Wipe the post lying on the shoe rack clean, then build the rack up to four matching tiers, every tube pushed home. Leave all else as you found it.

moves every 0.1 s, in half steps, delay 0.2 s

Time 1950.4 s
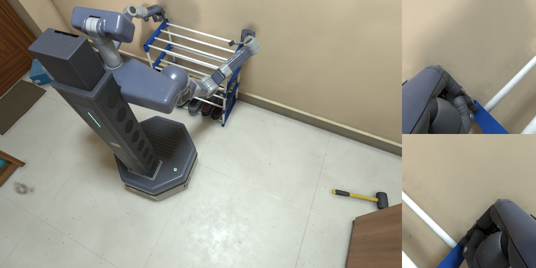C561 R546744536494589545506455589000t522544581i517548624m506543575r490540566l477538560e493741450 L424743595539589523433544440000t521456581i518453624m506456574r490460566l478461560e353731503

hold
L500512500
hold
Li499501500
hold
R498520497 L498522497
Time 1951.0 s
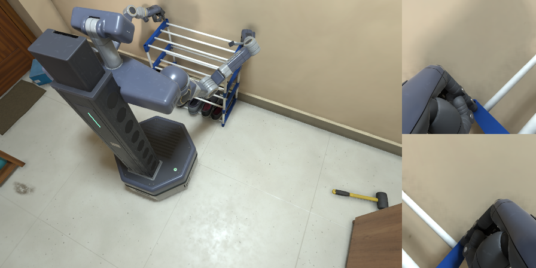C561 R546744536494589546506455589000t522544581i517548625m506543575r490540566l477538560e493741450 L423744595540589523433545440000t521456581i517451625m506456574r490460566l478461560e353731503

R494530495 L495534494i500503499
R494540495 L494546492i500503499
R492550496 L495558494i500504499
R493556498 L496564495
R492560499 L496570495i501509497
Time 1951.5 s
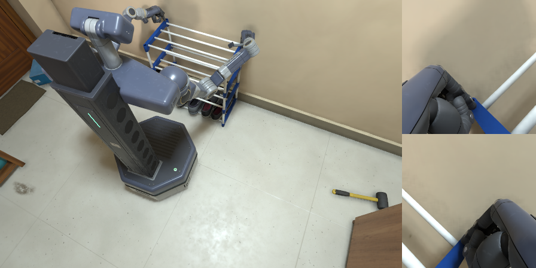C561 R546744535495588547506453588000t522544581i517552626m506543575r490540566l477538560e492742449 L422744594541588525434547441000t521456581i516446626m506456574r490460566l478461560e352733502

R493560500i501493498 L499570496i501512497
Ri501491498 Li502514496
Ri502488497 L503568500i502516496
Ri502486496 Li503519495
Ri503483495 Li504524493
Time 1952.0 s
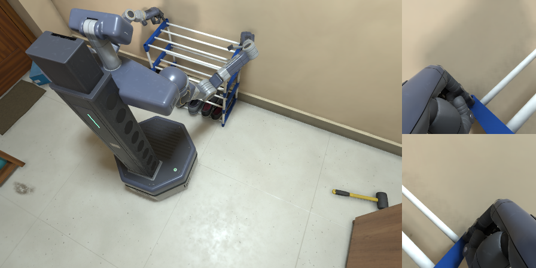C561 R545745534495587549506451587000t522544581i515559627m506543575r490540566l477538560e491744447 L421745593542587527435550442000t521456581i515438628m506456574r490460566l478461560e352735500

R494558505i503482495 Li504524493
Ri503479494 Li504524492
Ri504478493 Li505526491
Ri504478493 Li505527490
R498550507i504478492 L506558501i505528490
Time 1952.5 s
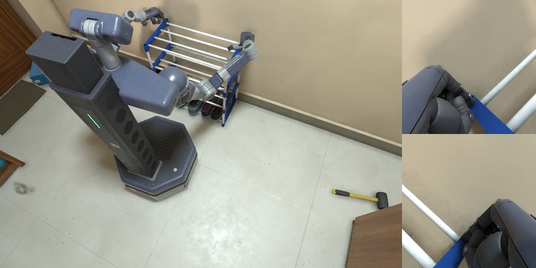C561 R545745534495586550506450587000t522544581i515559627m506543575r490540566l477538560e491744447 L421745594543586527436550442000t521456581i515439628m506456574r490460566l478461560e352735500

R497536510i503476491 L508544504i505529489
R498524511i502477491 L510528507i505528489
R500512510i502479491 L510516507i505526488
R502510506i503480491 L505512504i504522489
R503512500i504483491
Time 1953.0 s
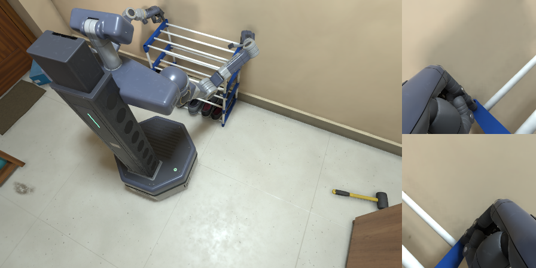C561 R545744536494587548506452588000t522544581i518549625m506543575r490540566l477538560e492742449 L423744595542587525435548441000t521456581i518453624m506456574r490460566l478461560e352733502

Ri503487493 Li504515492
Ri503489494 Li503514492
Ri502491495 L496516498i503512493
Li503511494
Ri502491495
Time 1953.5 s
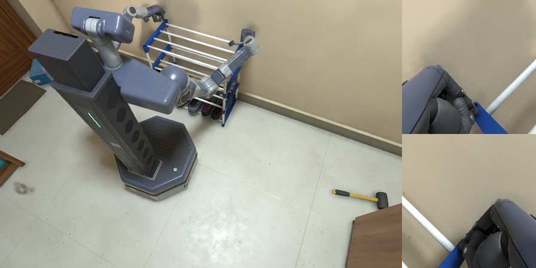C561 R546743537494589546506454589000t521543581i519539621m506543575r490540566l477538560e494741450 L424743595540589523434545440000t520457581i519460622m506456574r490460566l478461560e353731503

R498514497i502494496 L498516497i502509495
R496508491i501495497 L497510492i502507496
R491500482i501496498 L495504486i501506497
R481494462i500499500 L485498471i501505497
R471490442e476528481 L477492453i501503498e468524474
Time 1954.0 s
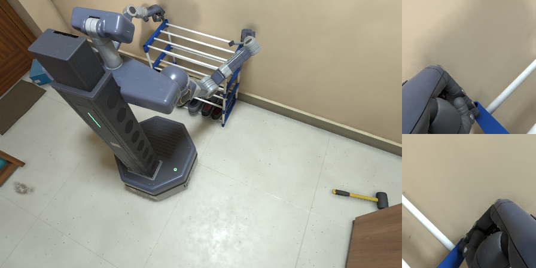C561 R546743536494589546506455589000t521544581i519537620m506543575r490540566l477538560e493741449 L423743595539589523434545440000t521457581i519462621m506456574r490460566l478461560e353731503

R464490427i499505502 L470490437i500502499e461532465
R461496419i499506503 L467496430i499495502e463540455
R462500416i499504502 L467502427i499493503e470542450
R463500418i499505502 L466500425e474540449
R462500416i499504501 L466500425i499495502e477538447
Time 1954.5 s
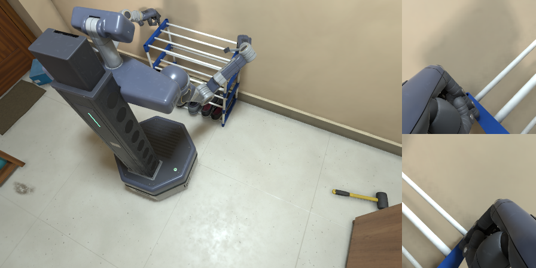C561 R538742520494589545507455589000t521544581i518542622m506543575r490540566l477538560e487750443 L417742582539589523433544440000t521457581i519462621m506456574r490460566l478461560e344739494

R462500416 L464502427
R463500418i500502501 L464502427
R465502421 L464502427i500499501
R470502437 L468500429
R479500456 L470500435
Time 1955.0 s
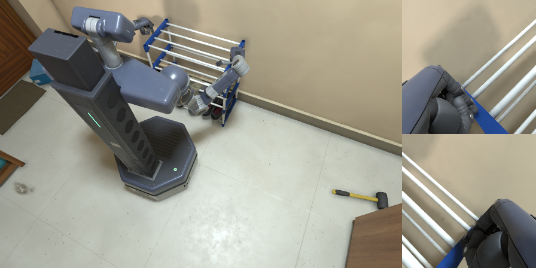C561 R528741498494589545507455589000t521544581i518546624m506543575r490540566l477538560e479758431 L407742562539589523434545440000t521456581i518455623m506456574r490460566l478461560e339750479

R489500476 L477502450i499498501
L485502466
L491502482
L495500494
hold
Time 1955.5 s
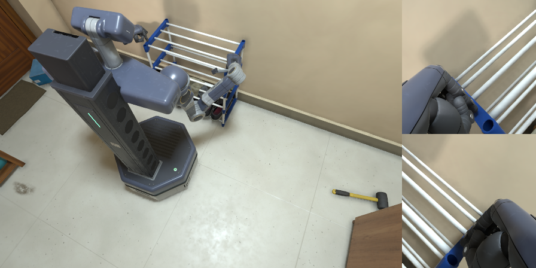C561 R523742488494589545507455589000t521544581i518547624m506543575r490540566l477538560e476761425 L401742547539589523433545440000t521456581i517453624m506456574r490460566l478461560e340757466

hold
R500502493 L499504496
R498506487 L497508492
R496508488 L497510492
R500510493 L498512494
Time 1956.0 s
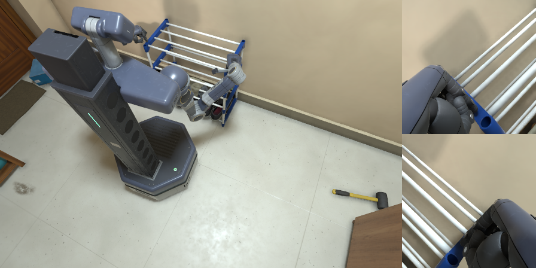C561 R523742487494589545506456589000t521544581i518547624m506543575r490540566l477538560e476761425 L400742546539589522433544440000t521456581i517453624m506456574r490460566l478461560e340757465

R499510496
R500510497
hold
R500508500
hold
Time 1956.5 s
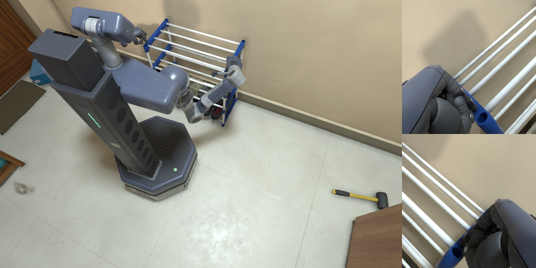C561 R522744485494589545506455589000t522544581i517548625m506543575r490540566l477538560e474762423 L399744545539589523433545440000t521456581i517452625m506456574r490460566l478461560e341758463

Ri499499500
hold
Ri500498499 Li500501500
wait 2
Ri500497499
R500510500 L500510500i501503499
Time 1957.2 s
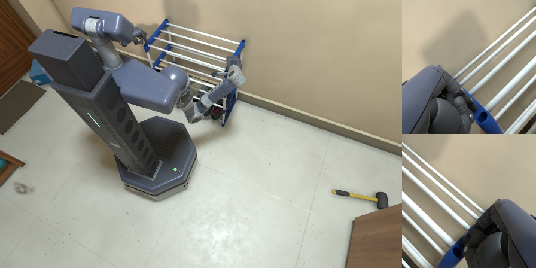C561 R522744485494589546506455589000t522544581i517550625m506543575r490540566l477538560e474762423 L399744545539589523433545440000t521456581i517450625m506456574r490460566l478461560e341758463

R500516497i500496499 L500518500
R499522496 L500524497i501504499
R499528496i500496499 L499532496i500504499
R499532496i501493498 L500536497
R500536497 L502540499i501508498
R502538499 L504542502i502512496
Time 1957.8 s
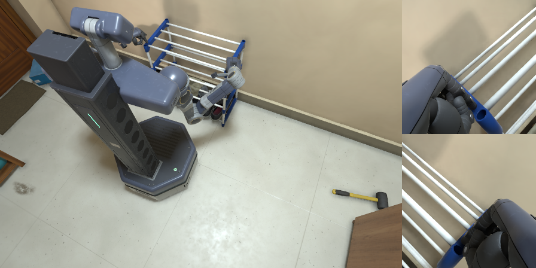C561 R522744485494588547506453588000t522544581i516552626m506543575r490540566l477538560e473762422 L399744544540588524434546441000t521456581i517447626m506456574r490460566l478461560e342759461

L505542504
Ri502486496 Li502513496
Ri502485495 Li502512496
Ri503484495 Li502513496
Li502514495
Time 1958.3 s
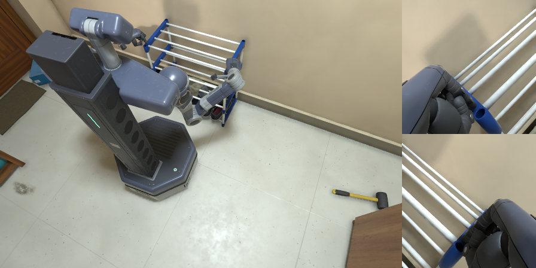C561 R522745483495587548506452587000t522544581i516556627m506543575r490540566l477538560e472763421 L398744543541587526435548442000t521456581i516446626m506456574r490460566l478461560e343760460

Ri502486495 Li503515495
Ri502485495
Ri502484494 Li503517494
R501536504i503483494 L505540504i502518493
R502530506i503483493 L506532505i502519493
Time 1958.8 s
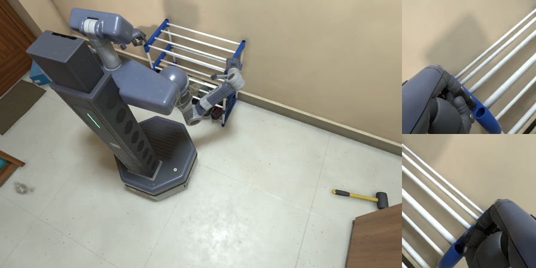C561 R522744484495587548506452587000t522544581i516553626m506543575r490540566l477538560e472763421 L398744544541587526435548442000t521456581i517445627m506456574r490460566l478461560e343760460

R503522508 L509524508e490494510
R503514508 L509514508i502519492
R500508507i502486494 L506508505i502517492
R501508504 L505508504i501515493
Li501513493
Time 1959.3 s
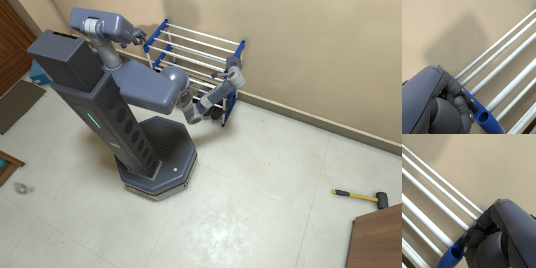C561 R523744485494588547506453588000t522544581i519546624m506543575r490540566l477538560e474762423 L399744544540588524434546441000t521456581i519454624m506456574r490460566l478461560e341759462

Ri502491496
Ri502492497 Li503511494
Ri501493497
Ri501494497 Li502507496
Ri501495498 Li501506497
Li501504498
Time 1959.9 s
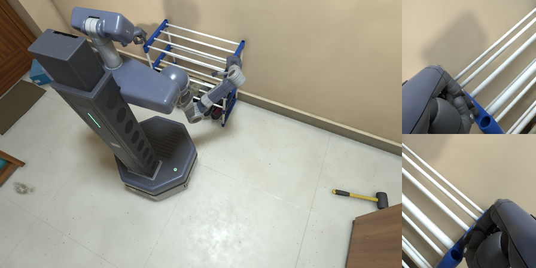C561 R523743486494589546506455589000t521543581i518543623m506543575r490540566l477538560e474762423 L400743545540589523433545441000t521456581i519461621m506456574r490460566l478461560e340758464

R500504497i500496498 L499506498i501503499
R499498496 L498500497i501503498
R493482488i500496498 L494484489i500503499
R489462476i500498499 L489464476i498501499
R485450464i499503501 L482452463i498495502
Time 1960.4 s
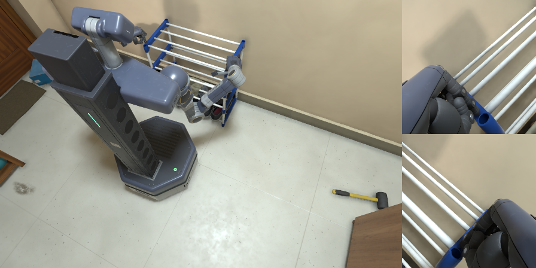C561 R522743485493589545506456589000t521543581i518543623m506543575r490540566l477538560e475762424 L399743544539589522433544440000t520456581i520461621m506456574r490460566l478461560e340758464

R479450456i499506502 L479450456i499494502
R480460460 L480458460i499492503
R485470471 L485472471
R492484483i500502501 L492484483
hold
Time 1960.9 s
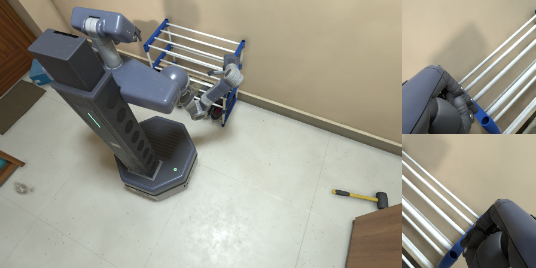C561 R518731475494589545507455589000t521543581i518546624m506543575r490540566l477538560e479760426 L395731535539589523433544440000t521456581i518454624m506456574r490460566l478461560e337756465

hold
hold
hold
R495498514502498499500 L510496507503498498500
R493494533504498499500 L525492516508498494500
R486492558509498498500 L543486530514496492500
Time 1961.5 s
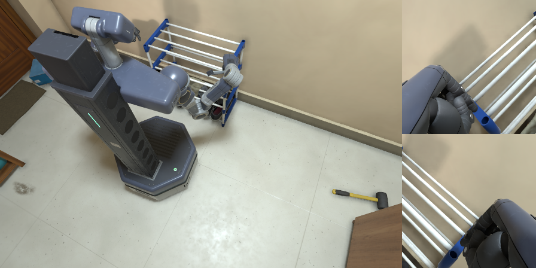C561 R517730474494589545506455589000t521544581i518547624m506543575r490540566l477538560e481759427 L394730534539589522433544440000t521456581i518452624m506456574r490460566l478461560e336756465

R476488578512496496500 L557480542518492491500e513498518
R468486590512494496500 L562478546522492489500e516498518
R462486592514494495500 L559478545520492487500
R455486589515494494500 L547484535517492490500
R447486585516494495500 L531488521512496493500
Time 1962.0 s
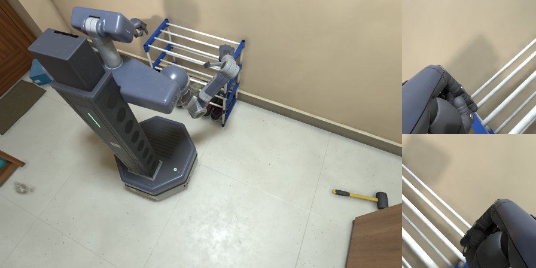C561 R512727492494586551502449586000t521544581i518547624m506543575r490540566l477538560e477759430 L407725544544583536440556444000t521456581i518452624m506456574r490460566l478461560e339755469

R442486579515494496500 L516494508
R443488571515494496500 L504498502
R456490551512496496500 L500500500502498499500
R469494531508498497500
R484496515 L500498497
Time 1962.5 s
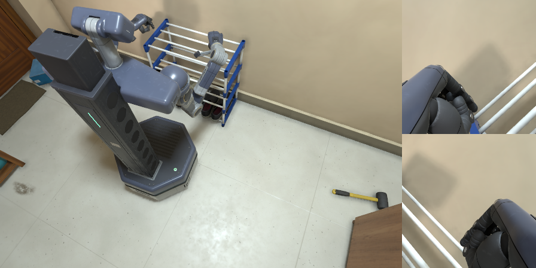C561 R498723515493579561494438579000t521544581i518547624m506543575r490540566l477538560e471759432 L414723549547577544444564447000t521456581i518452624m506456574r490460566l478461560e342755471

hold
hold
hold
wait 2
Lt500500502i499497502m500500501
Lt499502517i498483504m499499511r500501505l500501501
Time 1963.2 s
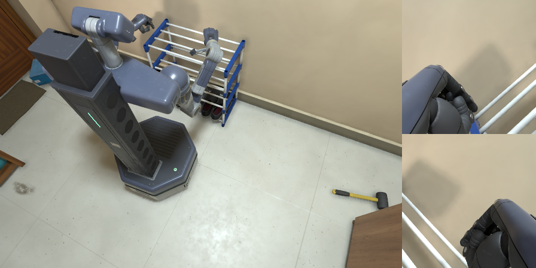C561 R494723520494577564493436576000t521544581i518547624m506543575r490540566l477538560e470760432 L414723550547576544445565447000t521456581i518452624m506456574r490460566l478461560e343756471

Lt497519538i500463504m498491531r499499524l501503514
Lt496542541i502453500m498463547r497473550l499490538
Lt496552526i503462498m498441539r497446550l495457546
Lt498538508i504475495m499447520r498436530l493437530
Lt499519498r500462508l496445506
Lt499508498m501489499r501483498l499475496
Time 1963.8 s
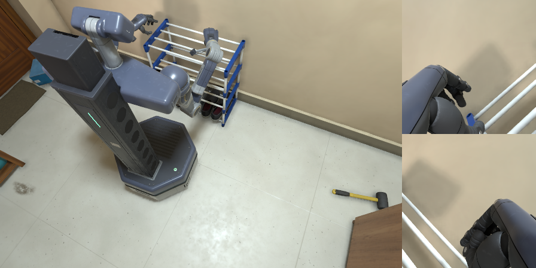C561 R494723520494577564493436576000t521544581i518547624m506543575r490540566l477538560e470760432 L414723550547576544445565447061t516491625i518406627m504425622r488439615l476453598e343756471

Lr500493498l500490495
Ll500495497
hold
Rt499500502i499503501
Rt499498517i498518504m500501511r500499505l501500501
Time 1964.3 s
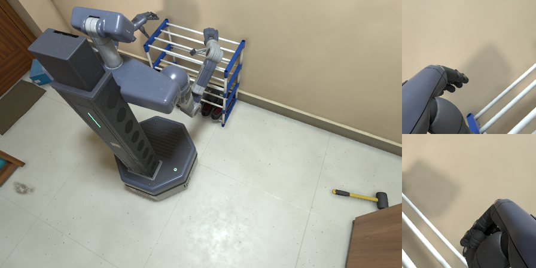C561 R494723520494577564493436576000t521544581i518547624m506543575r490540566l477538560e470760432 L414723550547576545445565447096t515512623i521394624m504394626r488395621l472399604e343756471

Rt496481538i500538504m499512532r499501524l501498514
Rt495458541i501548500m498542547r498527550l499510538
Rt495448525i503536497m498555539r498554551l495543546
Rt498462508m499545519r498564530l493565528
Rt499480499i503512497m500525503r500538508l496551508
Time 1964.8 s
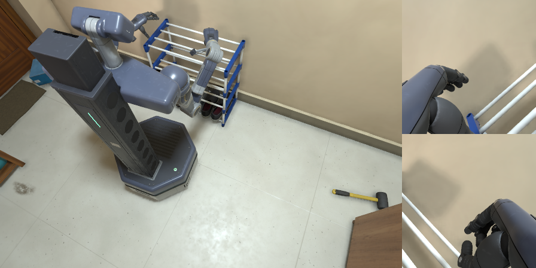C561 R494723520494577564493436576023t518529616i517581629m505554607r489541592l478536576e470760432 L414723550547576544445565447096t515512623i521394624m504394625r487394621l473398603e343756471

Rt500492498m500513499r500518498l499528494
Rr500508498l500510496
Rl500506497
hold
Rr500501500 B497500500
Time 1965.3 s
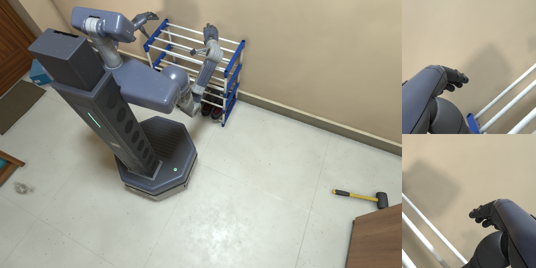C561 R494723520494577564493436576096t516488623i520605625m504605625r488603622l472601604e470760432 L414723550547576544445565447096t515512623i521394624m504394625r487394621l473398603e343756471

B488500500
B476500500
B463500500
B453500500
B445500501
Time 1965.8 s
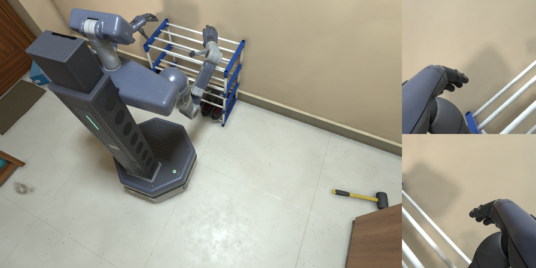C561 R492723515494577564493436577096t515488623i521605624m504606625r488607621l472604602e468760427 L413723545547577544445564447096t515512623i521394624m504394625r487394621l473398603e341756466

B440500501
B438500500
B439500500
B442500500
B448500500
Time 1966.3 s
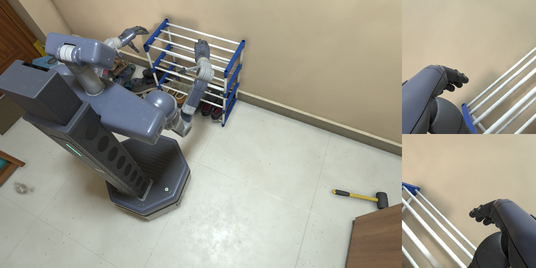C561 R481722486494577564493436576096t515488623i521605624m504606625r488607621l472604602e457760398 L401722516547576545445565447096t515512623i521394624m504393625r487394621l473398603e330756437

B456500500
B466500500
B478500500
B490500500
hold
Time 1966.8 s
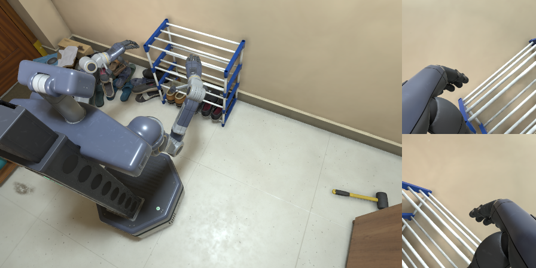C561 R472722461494577564493436576096t515488623i521605624m504606625r488607621l472604602e448760373 L392722491547576545445565447096t515512623i521394624m504393625r487394621l473398603e321756413

hold
hold
hold
hold
hold
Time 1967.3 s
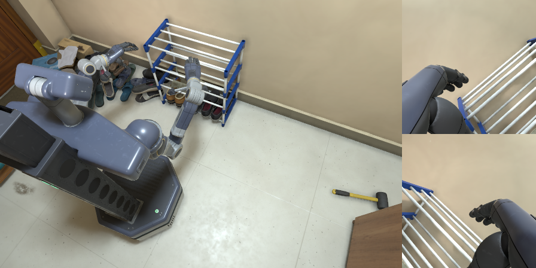C561 R471723460494577564493436576096t515488623i521605624m504606625r488607621l472604602e447760371 L392723489547576544445564447096t515512623i521394624m504393625r487394621l473398603e320756410

hold
hold
hold
hold
hold
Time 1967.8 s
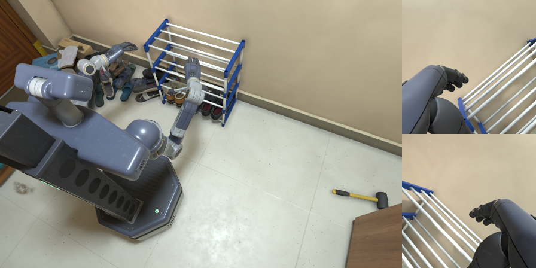C561 R471723459494577564493436576096t515488623i521605624m504606625r488607621l472604602e447760371 L391723489547576545445565447096t515512623i521394624m504393625r487394621l473398603e320756410

hold
hold
hold
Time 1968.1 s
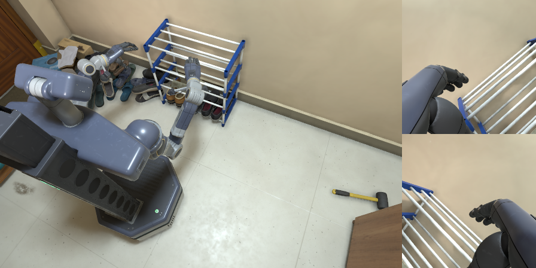C561 R471723459494577564493436576096t515488623i521605624m504606625r488607621l472604602e447760371 L391723489547576545445565447096t515512623i521394624m504393625r487394621l473398603e320756410

hold
hold
hold
hold
hold
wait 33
done
